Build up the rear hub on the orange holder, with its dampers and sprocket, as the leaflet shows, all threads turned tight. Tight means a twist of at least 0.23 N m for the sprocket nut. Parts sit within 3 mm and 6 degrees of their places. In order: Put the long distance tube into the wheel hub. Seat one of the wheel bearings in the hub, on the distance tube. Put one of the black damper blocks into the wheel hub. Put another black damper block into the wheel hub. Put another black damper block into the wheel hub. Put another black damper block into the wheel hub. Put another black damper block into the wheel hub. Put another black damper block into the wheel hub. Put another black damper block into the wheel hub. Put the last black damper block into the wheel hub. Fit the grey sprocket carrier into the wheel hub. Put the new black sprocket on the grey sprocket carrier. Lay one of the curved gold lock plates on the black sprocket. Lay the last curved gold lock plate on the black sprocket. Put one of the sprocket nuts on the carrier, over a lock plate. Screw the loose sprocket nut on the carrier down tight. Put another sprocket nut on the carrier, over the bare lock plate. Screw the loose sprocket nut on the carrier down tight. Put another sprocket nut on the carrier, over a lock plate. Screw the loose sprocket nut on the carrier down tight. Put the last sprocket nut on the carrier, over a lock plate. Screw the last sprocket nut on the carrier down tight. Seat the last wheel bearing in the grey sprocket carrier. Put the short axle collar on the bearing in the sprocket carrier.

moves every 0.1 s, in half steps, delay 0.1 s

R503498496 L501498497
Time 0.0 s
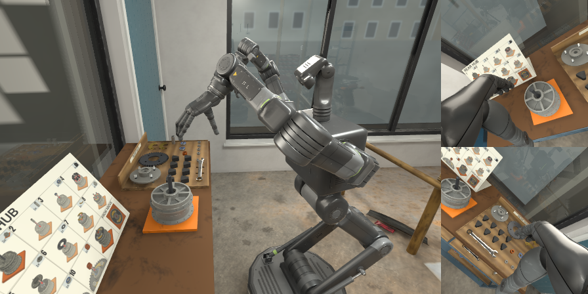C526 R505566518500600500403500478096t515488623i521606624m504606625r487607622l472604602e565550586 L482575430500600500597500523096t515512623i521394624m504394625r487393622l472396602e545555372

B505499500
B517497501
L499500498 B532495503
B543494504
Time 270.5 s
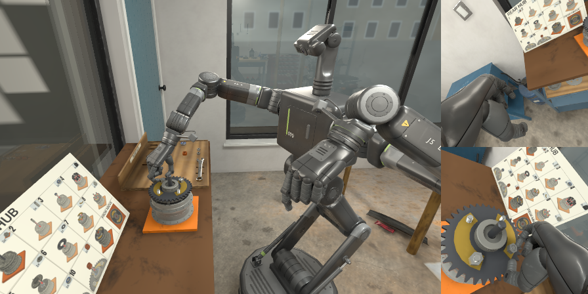C526 R443625439500600501433500426012t518528607i518565608m506543574r490540566l479539560e485557529 L542581352500600501593500538033t515486624i515420625m506457574r490460566l479461560e628572337

R509496460i499500500e498494465
R526496467i500501500e500492478
R538498486e503488496
R541498502t503503499
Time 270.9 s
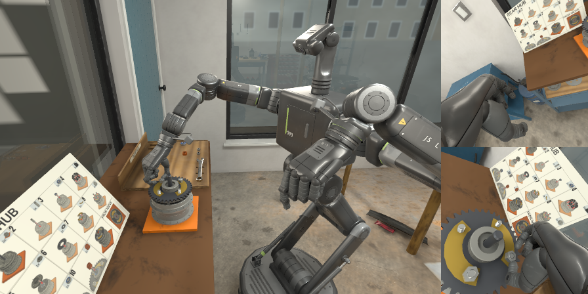C526 R445625433500600501433500426013t516527608i518565608m506543574r490540566l479539560e484556524 L542581352500600501592500538033t515486624i515420625m506457574r490460566l479461560e629571337

R530498523
R516496537t500501499
R494498541
R476500537t500499500
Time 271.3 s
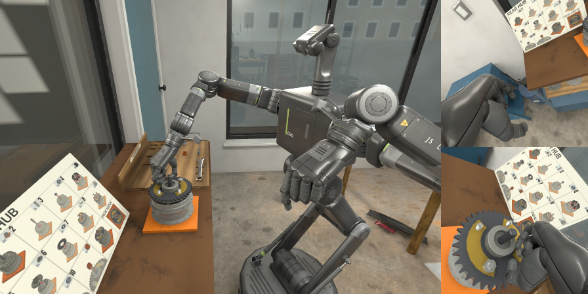C526 R450625436500600500433500426011t518529606i518566608m506543574r490540566l479539560e485554528 L542581351500600501592500538033t515486624i515420625m506457574r490460566l479461560e629572337

R458502528i499497499
R446502518i499496499
R462504497i499493498
R483498471i500497499
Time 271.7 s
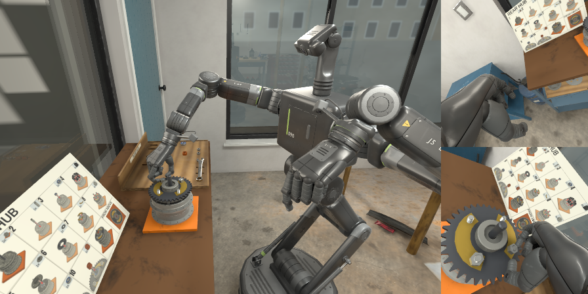C526 R443625439500600500433500426011t518528606i518565608m506543574r490540566l479539560e485557529 L542581352500600501593500538033t515486624i515420625m506457574r490460566l479461560e628572337

R510498462i500501500e497496463
R526496467i500501500e499490471
R539496485e502488495
R542496499e503490510
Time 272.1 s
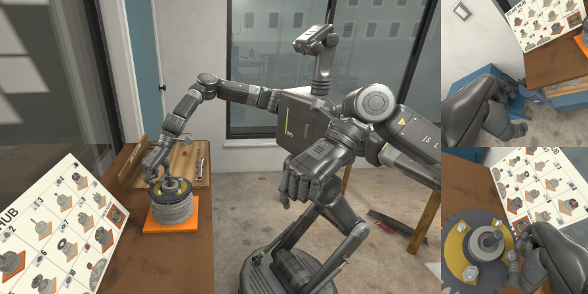C526 R445626434500600501433501426013t515527607i518565608m506543574r490540566l479539560e484555524 L542581352500600501592500538033t515486624i515420625m506457574r490460566l479461560e629571337

R530498523t502502499e505490527
R513500538e505496536
R494500541t500501500e505500536
R476500537t499500500e503502523
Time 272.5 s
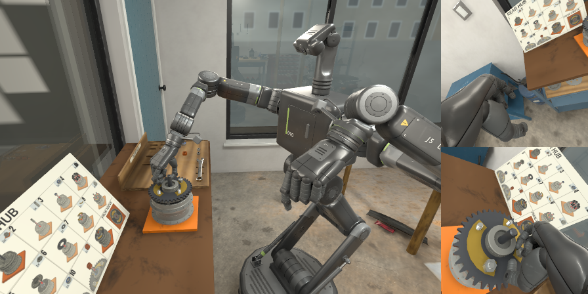C526 R450625436500600500434500425012t518529606i518567608m506543574r490540566l479539560e485554529 L542581351500600501592500538033t515486624i515420625m506457574r490460566l479461560e629571337

R463500532
R453500531
R464504527i499493498
hold
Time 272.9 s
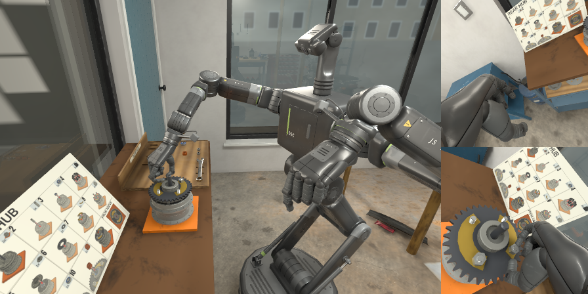C526 R444626440500600501433500426011t517529606i518566608m506543574r490540566l479539560e485556531 L542581352500600501592500538033t515486624i515420625m506457574r490460566l479461560e628571337

Ri500499500
Ri500501500
hold
hold
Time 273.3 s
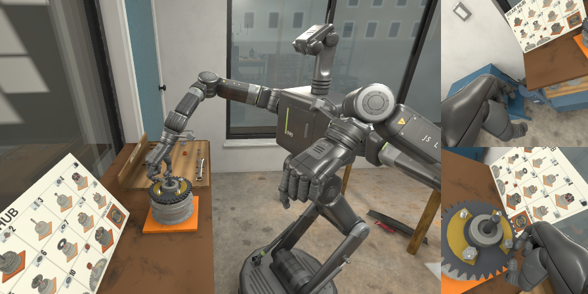C526 R444626440500600500433500426010t517529606i518565608m506543574r490540566l479539560e485555530 L542581352500600501592500538033t515486624i515420625m506457574r490460566l479461560e629571337

R493498481
R491498460
R505500453
R522500464
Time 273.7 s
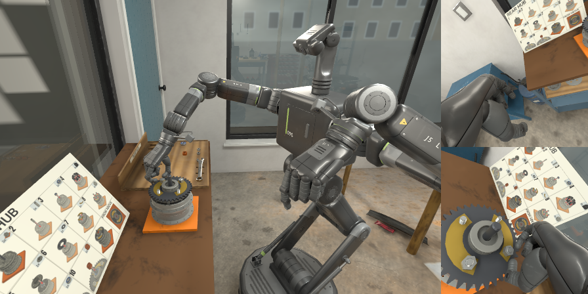C526 R443626435500600501433500426011t516528607i518565608m506543574r490540566l479539560e484556524 L542581352500600501592500538033t515486624i515420625m506457574r490460566l479461560e629571337

R536498482t503500499
R539496498t504501499e504484509
R530498523t502501499e505484524
R516498537t500501500
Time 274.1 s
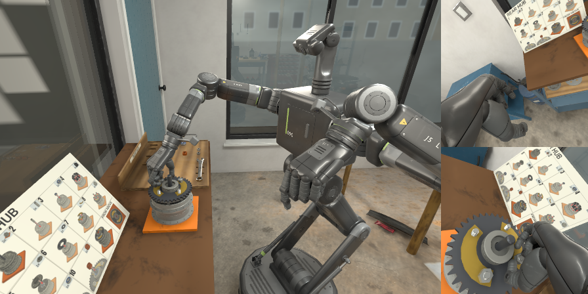C526 R449626433500600500433500426012t518528606i518565608m506543574r490540566l479539560e485554525 L542581351500600501592500538033t515486624i515420625m506457574r490460566l479461560e629571337

R496498540
R478498536
R461500524
R452502515i499495499
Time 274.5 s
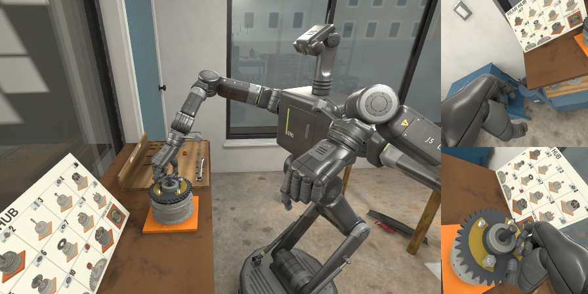C526 R449625437500600500434500425013t518529606i518570609m506543574r490540566l479539560e485555529 L543581351499600501592500538033t515486624i515420625m506457574r490460566l479461560e629571337

R465504493
R485498470i500497499
R507496461i500500499
R526496467i500501500e500490473
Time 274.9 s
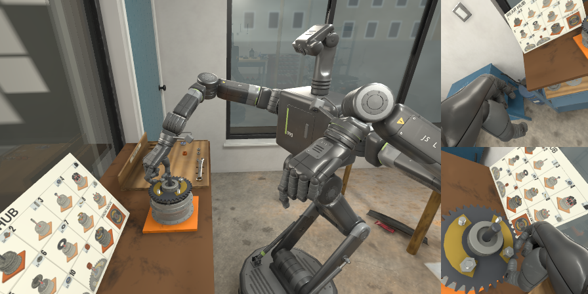C526 R442626435500600501433500426011t516528607i518564608m506543574r490540566l479539560e484556524 L541581352500600500592500538033t515486624i515420625m506457574r490460566l479461560e629571337

R538498483e503486492
R543498496t505501499e504484509
R529500521e505490527
R514496538e505494536
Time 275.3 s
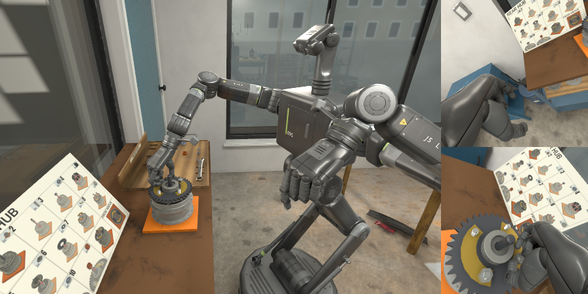C526 R449626433500600500433500426011t518529606i518566608m506543574r490540566l479539560e485554525 L542581351500600501592500538033t515486624i515420625m506457574r490460566l479461560e629571337

R497500542e504500534
R480498535t499500500e503502523
R461500524
R449502514i499496498
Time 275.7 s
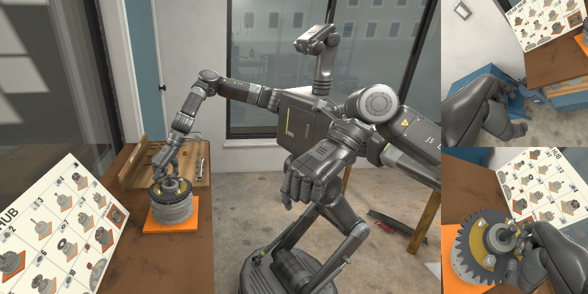C526 R450625436500600500434500425013t518528606i519569609m506543574r490540566l479539560e485554529 L543581351499600501592500538033t515486624i515420625m506457574r490460566l479461560e629571337

R462502495i499493498
R484498472
R508496462i500499500
R526498467i500501500
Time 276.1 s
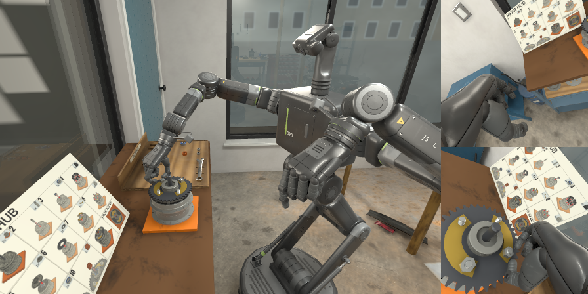C526 R442626436500600500433500426011t516528606i518564608m506543574r490540566l479539560e484556524 L541581352500600500593500538033t515486624i515420625m506457574r490460566l479461560e629571337

R540498482
R542496499t505502499e504484509
R528498524e505484524
R514498538t501500500
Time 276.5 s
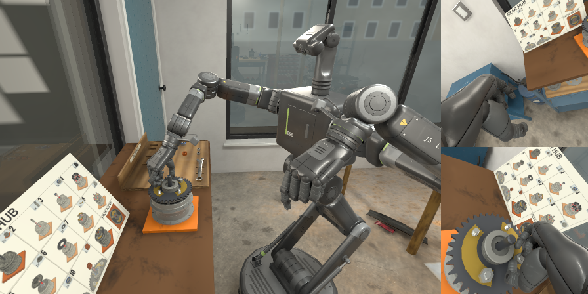C526 R449626433500600500433500426011t518528606i518565608m506543574r490540566l479539560e485553525 L542581351500600501592500538033t515486624i515420625m506457574r490460566l479461560e629571337

R496498540t499500500
R477498534
R461500524
R449500514i499497499
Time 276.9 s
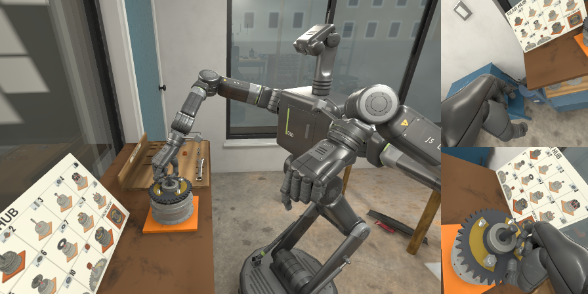C526 R450625436500600500435500424012t517529606i519568609m506543574r490540566l479539560e485554529 L543581351499600501592500538033t515486624i515420625m506457574r490460566l479461560e629571337

R457502499i499494498
R480500474
R506498463i500499500
R526496467i500501500e501490475
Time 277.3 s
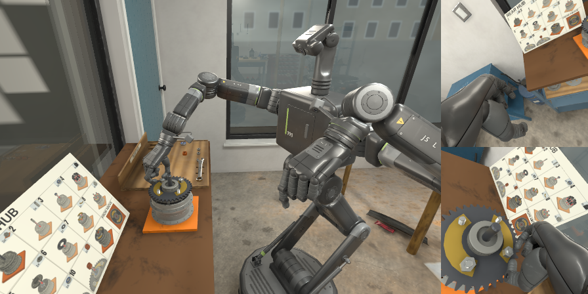C526 R442626436500600500433500426011t516528607i518564607m506543574r490540566l479539560e484556524 L541581353500600500593500538033t515486624i515420625m506457574r490460566l479461560e629571337

R540496482e504484494
R545496495t506502499i500501500e504486507
R531496518e505488522
R514500538t501500500e505490533
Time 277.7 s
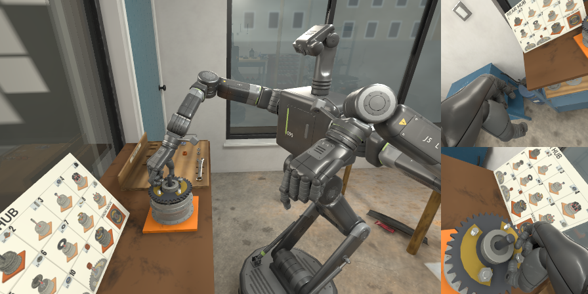C526 R449625433500600500433500426011t518529606i518565607m506543574r490540566l479539560e485553525 L542581351499600501592500538033t515486624i515420625m506457574r490460566l479461560e629571337

R497500542t499500500i500499500
R478498536
R464498527
R454498525
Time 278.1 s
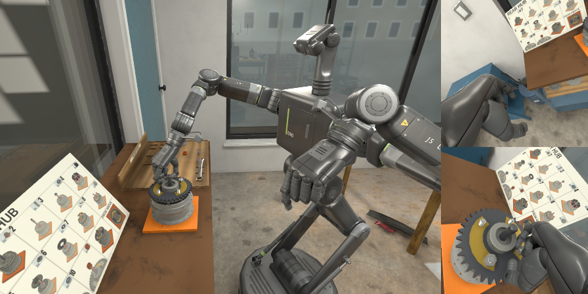C526 R450626437500600500435500424011t518529606i519566608m506543574r490540566l479539560e485553529 L543581351499600501592500538033t515486624i515420625m506457574r490460566l479461560e629571337

R455498527i499499500
Ri498500500
Ri497501500
hold
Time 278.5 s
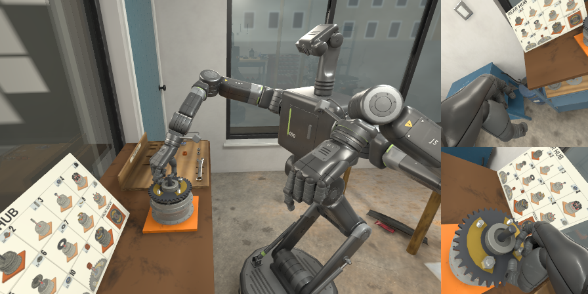C526 R449626436501600500436500423010t517529606i520564608m506543574r490540566l479539560e485554528 L544581351499600501592501538033t515486624i515420625m506457574r490460566l479461560e628572337

R462498530i496502500
R466498522
R478498505
R480498496i496502500
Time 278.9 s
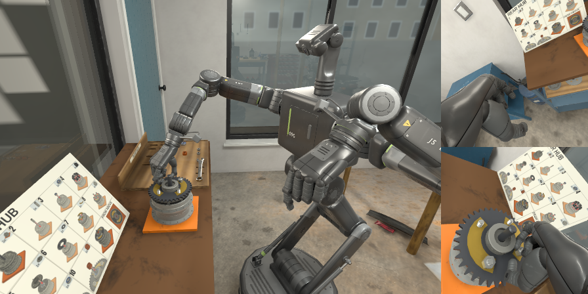C526 R450626436500600500436500423010t517529606i519564607m506543574r490540566l479539560e485554528 L543581351499600501592501538033t515486624i515420625m506457574r490460566l479461560e627572337

R479496497i496503500
R479496502i496504501
Ri496506501
R480498514i496506502
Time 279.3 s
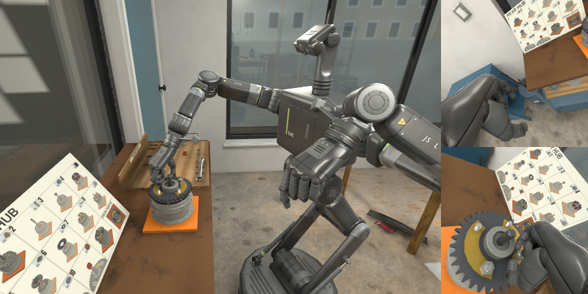C526 R448626434500600500434500425009t517529606i518562606m506543574r490540566l479539560e485554526 L542581352499600501592500538033t515486624i515420625m506457574r490460566l479461560e628571337

R480498519i498503501
R485498519i500498500
R487498518
R492498515
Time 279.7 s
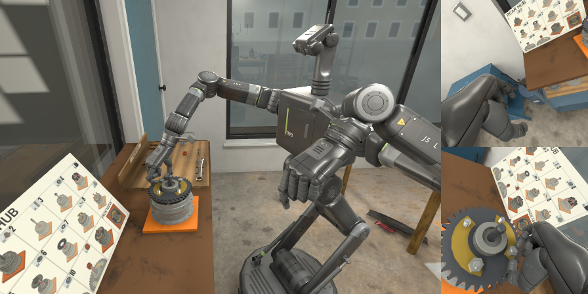C526 R444626438500600500433500426012t517529606i517567608m506543574r490540566l479539560e485555528 L542581352500600501592500538033t515486624i515420625m506457574r490460566l479461560e629571337

R498498514
R504498512
R505498511e502492504
hold
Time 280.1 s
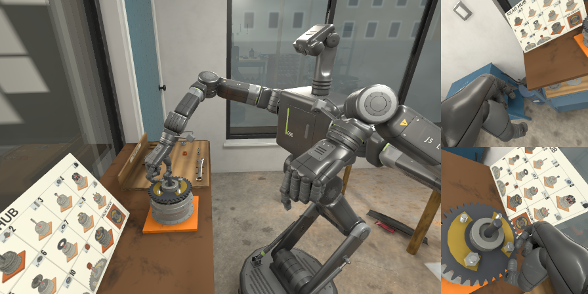C526 R444626439500600500433500426011t517529606i517566608m506543574r490540566l479539560e485555529 L542581352500600501592500538033t515486624i515420625m506457574r490460566l479461560e629571337

hold
hold
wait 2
R502498504
R500496500500490500500t500497500i500502500
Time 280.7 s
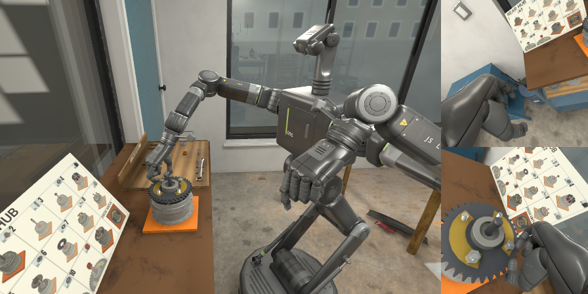C526 R444626440500600500433500426011t517529606i517566608m506543574r490540566l479539560e485554529 L542581352500600501592500538033t515486624i515420625m506457574r490460566l479461560e629571337

R495496494498474501500
R494496487497456499500
R497496486499442498500
R505496488500446500500
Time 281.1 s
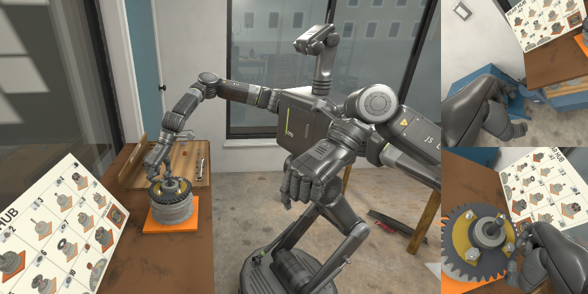C526 R444625438500600500450500413015t517526606i517568608m506543574r490540566l479539560e484560529 L542581352500600501592500538033t515486624i515420625m506457574r490460566l479461560e629571337

R516498492498466501500
R518498495
hold
hold
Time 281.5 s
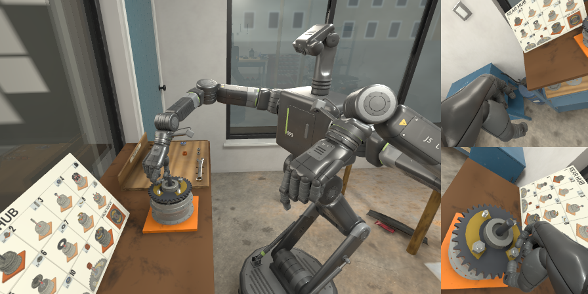C526 R446625436500600500469500405015t517526606i517568608m506543574r490540566l479539560e484563529 L542581352500600501592500538033t515486624i515420625m506457574r490460566l479461560e629571337

R501498502500500500500
hold
Rt500503500i500497500
R500498500t500505500i500495500
R499500498i500495500
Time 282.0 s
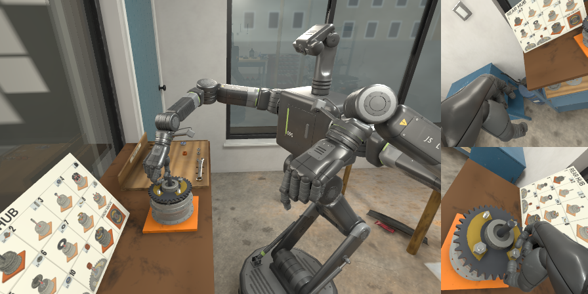C526 R446625435500600500469500405011t517528606i517565608m506543574r490540566l479539560e484563529 L542581352500600501592500538033t515486624i515420625m506457574r490460566l479461560e629571337

Ri501495500
R501500502i501494500
R499500503t500502500i500497500
Rt500503500i500500499
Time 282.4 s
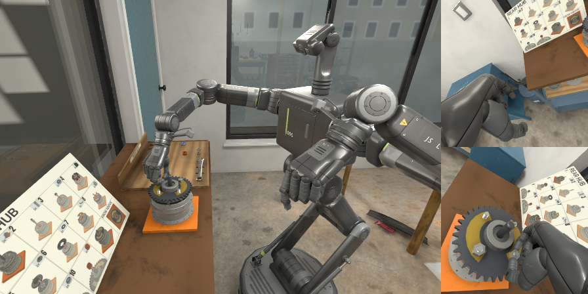C526 R446626435500600500469500405006t517531606i518561609m506543574r490540566l479539560e484563528 L542581352500600501592500538033t515486624i515420625m506457574r490460566l479461560e629571337

R502502504t500499500i500498499
R502500504500502500500t501509495i502488494m500500498r500500498l500500499
R500500504500512500500t503520488i505478486m500500497r500500497l501500497
R500498504500522500500t504527483i507474480m500500497r500500497e502476499
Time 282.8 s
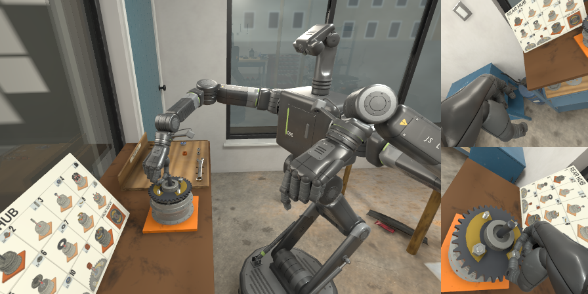C526 R446626435500600500466500406005t517532606i518560608m507543572r490540564l479539558e484563528 L542581352500600501592500538033t515486624i515420625m506457574r490460566l479461560e629571337

R500498504500528500500i506474480m500500497r500500497l501501497
R498500505500530500500t504528482i506473480m500500497r500500497
R498500505500530500500t505527481i506473479m500500497r500500497l500500498
R498500505500530500500m500500497r500500497l500500498e504472491
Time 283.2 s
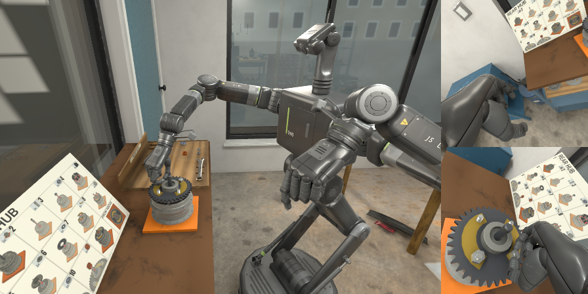C526 R446626435500600500448500414004t516533606i519560609m507543569r490540561l479540555e484558528 L542581352499600501592500538033t515486624i515420625m506457574r490460566l479461560e629571337

R498500505500530500500
R498500505500528500500m500500497r500501497l500501498
R498500505500530500500
R496500506502530499500
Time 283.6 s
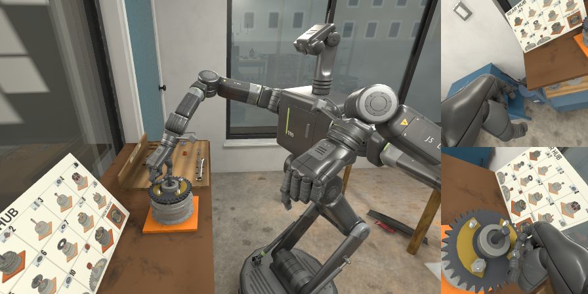C526 R446626435500600499433499426004t516533607i519560609m507543565r490541558l478541553e485553526 L542581352500600501592500538033t515486624i515420625m506457574r490460566l479461560e629571337

R496500506502532499500m500501498r500501499l500501498e504482480
R496500506502530499500
R496500506500524500500
R496500506500516500500m500501499r499501499
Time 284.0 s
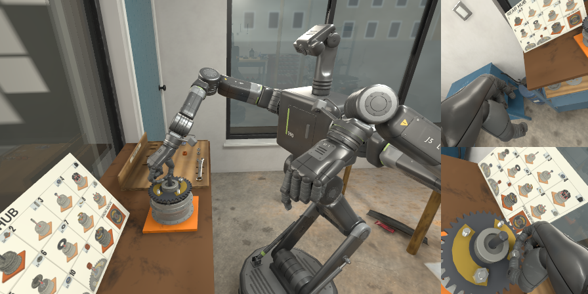C526 R446626435500600499420499440004t516533607i519560609m507544563r490542557l478542551e486551523 L542581352499600501592500538033t515486624i515420625m506457574r490460566l479461560e629571337

R496500506502512499500
R496500506502512499500
R496500506502512499500
R496500506500512500500
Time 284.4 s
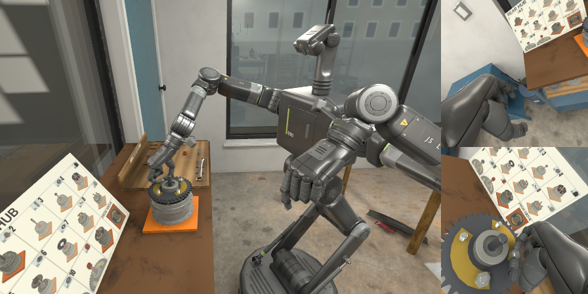C526 R446626435499600499416499445005t516533607i519561609m507545563r490542556l478542551e486550522 L542581352499600501592500538033t515486624i515420625m506457574r490460566l479461560e629571337

R496500506500512500500
R496500506502512499500
R496500506502512499500
R496500506501512497500
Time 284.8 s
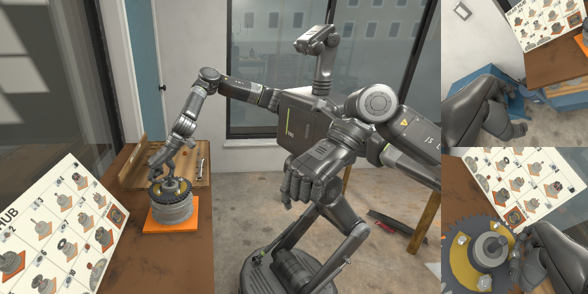C526 R446626435499600499413499451005t515533607i519561609m507545563r490542556l478542551e486550521 L542581352499600501592500538033t515486624i515420625m506457574r490460566l479461560e629571337

R496500506500512500500t508527480i506472478r500501500
R496502506500512500500
R497502508502512499500
R497502508501512497500
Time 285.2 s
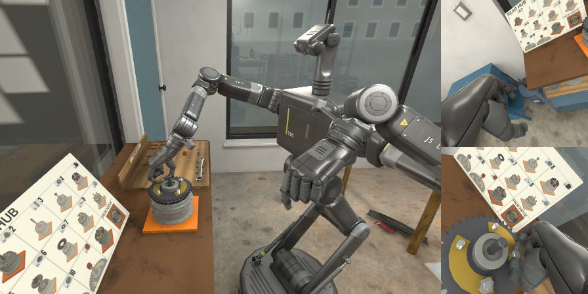C526 R446626435499600499410499457005t515533607i519561609m507545563r490543556l478542551e486550520 L542581352499600501592500538033t515486624i515420625m506457574r490460566l479461560e629571337

R497500508502514499500
R497502508502514499500e503492487
R497502508502512499500
R497502508500512500500
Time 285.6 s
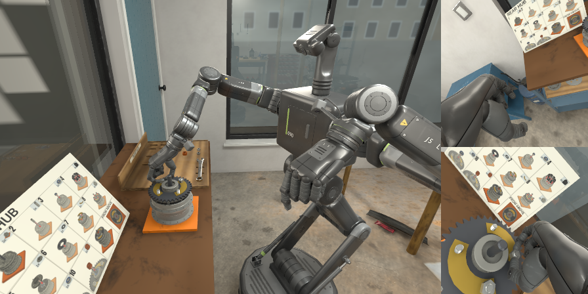C526 R446626435499600499407499463005t515533607i519561609m507545563r490543556l478542551e486549518 L542581352500600501592500538033t515486624i515420625m506457574r490460566l479461560e629571337

R497502508502514499500
R497502508502514499500
R497502508501514497500
R497502508501512497500
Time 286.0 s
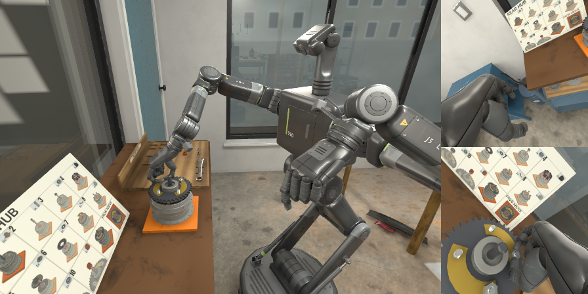C526 R446626435499600499405499469005t514533607i519561609m507545563r490543556l478542551e486548516 L542581352500600501592500538033t515486624i515420625m506457574r490460566l479461560e629571337

R497502508502514499500
R497502508502512499500
R497502508500510500500
hold
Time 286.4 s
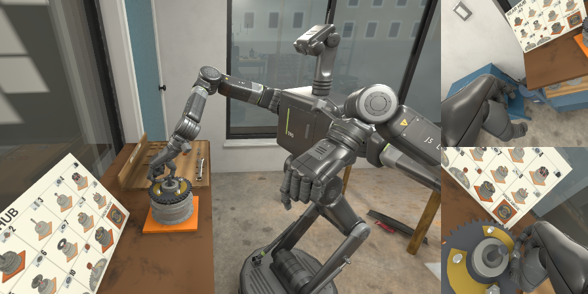C526 R446626435499600499403499475005t514533607i519561609m507545563r490543556l478542551e486548515 L542581352499600501592500538033t515486624i515420625m506457574r490460566l479461560e629571337

hold
R499498503500500500500
Rt510527479i506472479
hold
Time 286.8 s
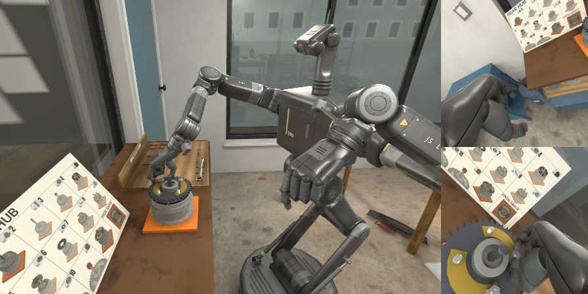C526 R446625435499600499403498474005t514533607i519561609m507545563r490543556l478542551e486548515 L542581352500600501592500538033t515486624i515420625m506457574r490460566l479461560e629571337

hold
hold
Rt510525482i505475482
Rt505511494i502488494
Rt500499500i500501500
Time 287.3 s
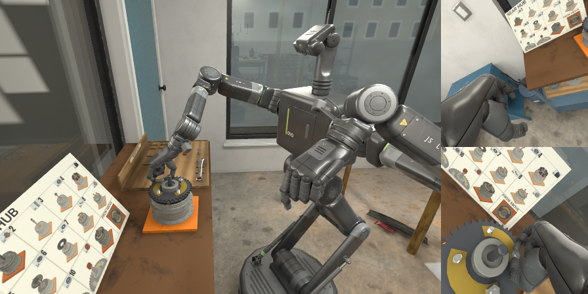C526 R446625435499600499403498474005t514533607i519561609m507545563r490543556l478542551e486548515 L542581352500600501592500538033t515486624i515420625m506457574r490460566l479461560e629571337

hold
Rt499498500i499503500
Rt500498500
Rt500495500i500505500m500500501
